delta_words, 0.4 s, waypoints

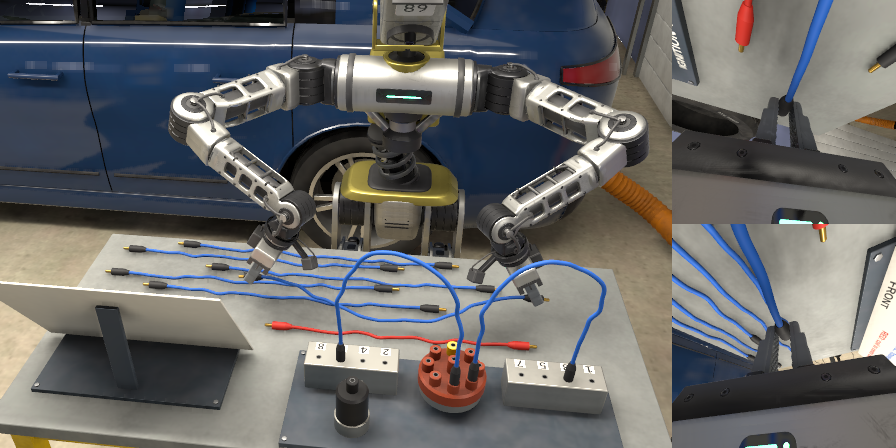R -177 887 1090, -47 87 15, -31 0 -95, 15. L 393 888 1020, 48 88 5, -10 0 100, 15. Base. Camera 970, 0 57 82, 100 0 0

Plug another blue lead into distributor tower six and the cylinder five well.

R right 37 up 34 near 6 tipnear 5 cw 11 tipright 12 close 15 L right 10 up 34 near 1 tipnear 3 ccw 12 tipleft 13 close 15 B500500500
